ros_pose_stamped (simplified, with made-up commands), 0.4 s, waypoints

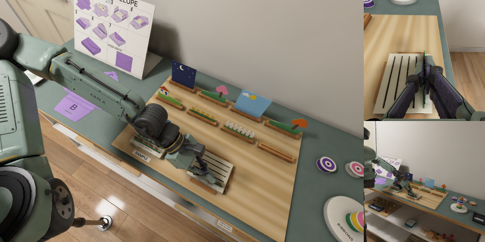R 558 -219 63, 14 -77 -63, -98 -19 1, 3. Base. Camera 382 -220 583, 44 31 -84, 64 -76 6
pose: {position: {x: 0.5575, y: -0.2189, z: 0.0630}, orientation: {x: 0.698, y: -0.570, z: 0.330, w: 0.280}}
gripper: {position: 0.0026}
base: {forward: 0.0000, left: 0.0000, turn_left: 0.000}

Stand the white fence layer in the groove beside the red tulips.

pose: {position: {x: 0.5824, y: -0.2161, z: 0.1060}, orientation: {x: 0.699, y: -0.571, z: 0.330, w: 0.278}}
gripper: {position: 0.0176}
